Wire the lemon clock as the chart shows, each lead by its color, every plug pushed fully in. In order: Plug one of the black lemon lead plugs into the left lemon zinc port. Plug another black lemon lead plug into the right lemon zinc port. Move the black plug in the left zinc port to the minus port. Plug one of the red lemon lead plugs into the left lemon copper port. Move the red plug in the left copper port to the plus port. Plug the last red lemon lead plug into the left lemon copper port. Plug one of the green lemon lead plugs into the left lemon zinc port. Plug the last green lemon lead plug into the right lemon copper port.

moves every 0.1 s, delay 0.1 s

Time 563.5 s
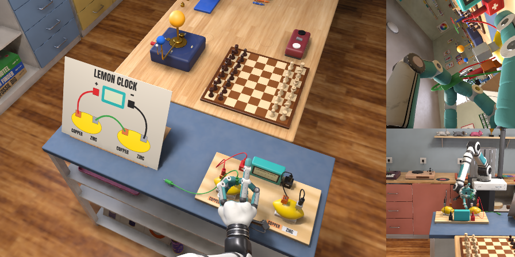C552 R534712371506500600401509506009t500488632i588471645m507510632r492511632l405469643e478630273

R500501515
R500501510
R500501505
hold
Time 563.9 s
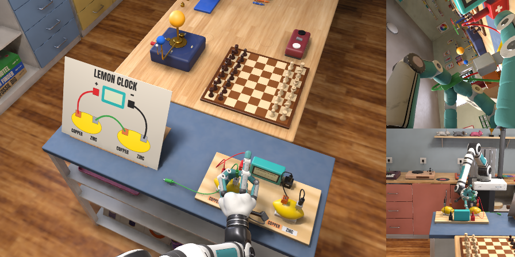C552 R534713377506500600401509506009t500488632i588471645m507510632r492511632l405469643e478633277

hold
R499498499
hold
hold
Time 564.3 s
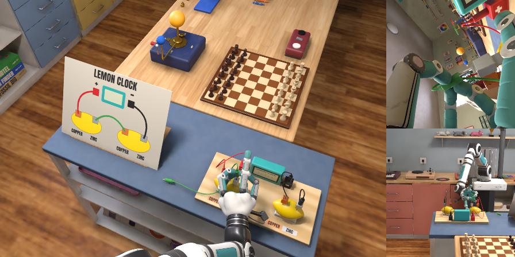C552 R534713377507500600401509506009t500488632i588471645m507509631r492511632l405469643e478633278

R499499499
hold
R499499500
R499499500
